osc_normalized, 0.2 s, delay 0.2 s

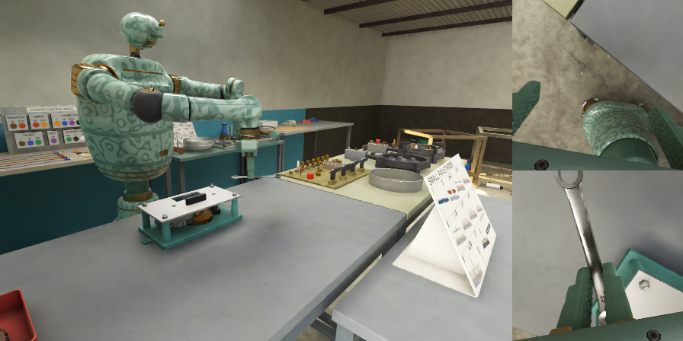R 582 -169 140, 4 1 -100, 21 -98 0, 12. L 434 229 221, 20 -1 -98, -8 -100 0, 110. Base. Camera 821 -1039 399, -24 93 -26, 97 25 1

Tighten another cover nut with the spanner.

[0.021, -0.012, -0.021, -0.002, 0.003, -0.036, 0.99, 0.000, 0.000, 0.000, 0.000, 0.000, 0.000, -1.00, 0.000, 0.000, 0.000]
